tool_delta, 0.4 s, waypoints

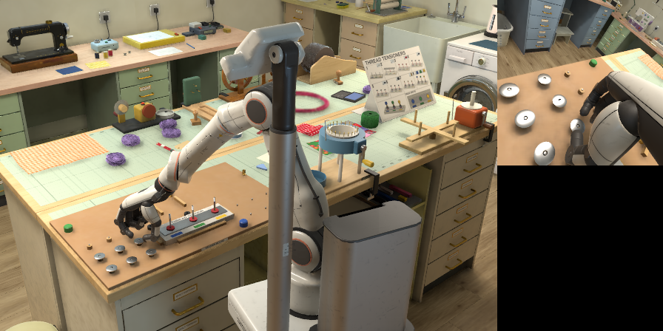R -339 1012 1499, -5 99 -12, -92 0 38, 18, tips 24 39 155, 24 94 157, 9 61 105, -14 57 94, -30 55 85. Base. Camera 1042, 0 45 89, 100 0 0

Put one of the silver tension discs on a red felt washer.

R499500507t500500500i500500500m500500500r500500500l500500500 B500500500
